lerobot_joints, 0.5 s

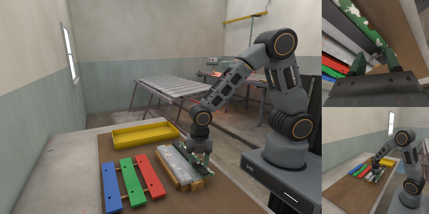R joints 15 16 124 0 40 -75, 410 -97 996, 0 0 -100, -86 50 0, 51. Torso joints 564. Base. Camera 746 401 1404, -33 -89 -30, -93 36 -3
{"j1.pos": 15.4, "j2.pos": 15.7, "j3.pos": 124.4, "j4.pos": -0.1, "j5.pos": 40.0, "j6.pos": -75.1, "grip.pos": 55, "t1.pos": 563.5, "forward.pos": 0.0, "left.pos": 0.0, "turn_left.pos": 0.0}

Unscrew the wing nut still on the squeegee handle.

{"j1.pos": 22.3, "j2.pos": 17.4, "j3.pos": 121.6, "j4.pos": 0.1, "j5.pos": 41.1, "j6.pos": -68.9, "grip.pos": 55, "t1.pos": 563.5, "forward.pos": 0.0, "left.pos": 0.0, "turn_left.pos": 0.0}
